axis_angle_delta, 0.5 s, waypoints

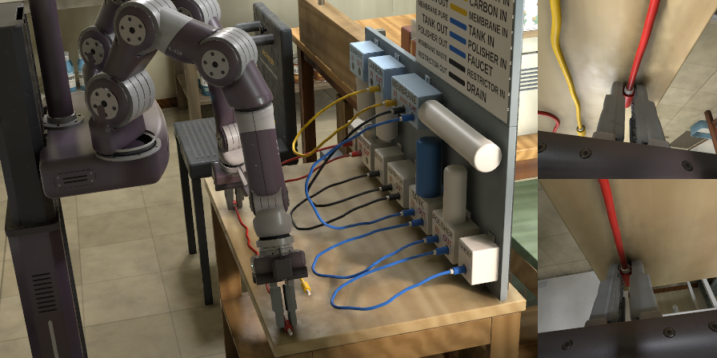R 295 -454 17, -1 -40 -91, 100 -1 0, 12. L 301 76 17, 1 40 -92, -100 2 -1, 12. Base. Camera 9 -1786 903, 18 90 -40, 97 -23 -6

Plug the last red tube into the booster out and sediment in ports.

right position: 1.5 6.2 13.5; rotation: 0.01 -0.01 1.00 12.9; gripper: 0.0
left position: 2.4 3.8 13.8; rotation: -0.02 -0.03 -1.00 13.2; gripper: 0.0
base: 0.0 0.0 0.0
